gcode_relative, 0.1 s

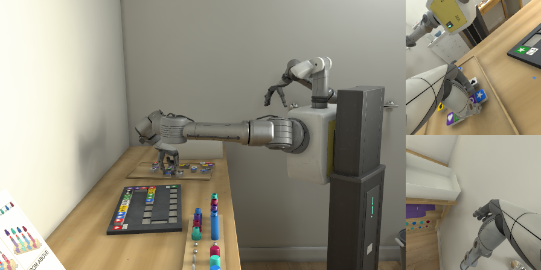R 547 -424 1061, 0 0 -100, 100 0 0, 104, tips 9 -10 133, 25 112 135, 7 113 135, -11 113 131. L 627 309 824, 0 0 -100, 77 64 0, 12, tips 15 -30 134, 17 -69 136, 7 -47 80, -11 -43 71. Base. Camera -694 1424 1349, 69 -70 -20, -72 -70 -2

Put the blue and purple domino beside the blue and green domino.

T2 G91 G1 X0.0 Y0.0 Z0.0 A0.0 B0.0 C0.0 S0.0
T2 M100 (thumb) 0.5 -5.5 -2.0
T2 M100 (index) 0.9 5.4 -1.9
T2 M100 (middle) 0.0 0.0 -1.6
T2 M100 (ring) 0.0 0.0 -1.5
